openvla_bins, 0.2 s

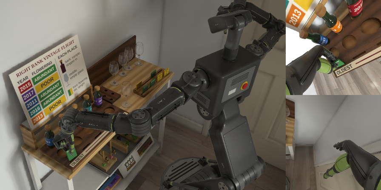R 462 -406 1939, -4 76 65, -35 -62 70, 96, tips 15 -12 123, 21 106 124, 4 106 125, -13 107 122, -28 104 102. L -341 258 1511, 20 90 39, 82 6 -57, 1, tips 15 -37 124, 24 -52 126, 6 -54 125, -10 -42 56, -22 -42 51. Base. Camera 1256, 4 -76 -65

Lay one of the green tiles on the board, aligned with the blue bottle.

128 128 128 128 128 128 255 128 128 128 128 128 128 128 128 128 128 128 128 128 128 128 129 128 129 136 120 138 0 128 128 128 128 128 128 128 128 128 128 128 128 128 128 128 128 128 128
